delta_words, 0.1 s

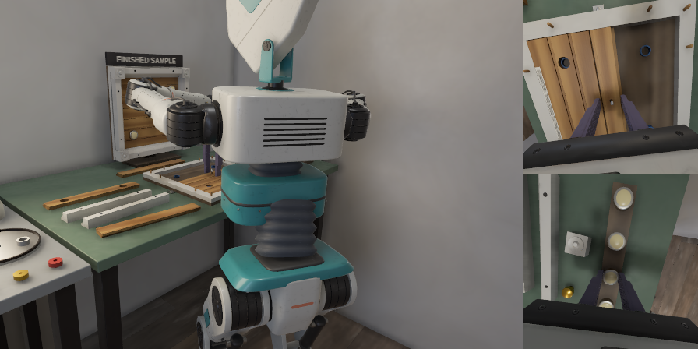R 140 445 1608, 0 100 0, 79 0 -62, 36. L -166 438 1390, 0 100 0, -79 0 62, 48. Base. Camera 476, 2 30 95, 100 -6 0

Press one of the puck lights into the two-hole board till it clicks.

R up 10 close 10 L left 1 up 9
